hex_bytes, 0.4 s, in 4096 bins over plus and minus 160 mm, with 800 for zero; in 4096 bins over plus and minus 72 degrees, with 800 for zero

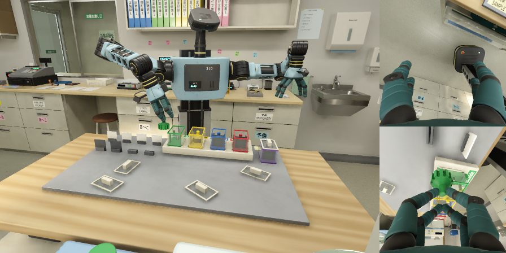R -92 260 850, 42 91 1, -1 0 100, 8, tips 18 -13 130, 19 12 131, -19 5 131, -19 -6 130. L 513 217 1089, 0 100 0, -99 0 -17, 112, tips 19 66 131, 19 -66 131, -19 -66 131, -19 66 131. Base. Camera 1281, 0 34 94, 100 0 0

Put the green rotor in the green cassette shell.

64E93B8FF750807694FFF8008008008008008008008008008008008008017F5805800800800000800800800800800800800800800800800800800800800
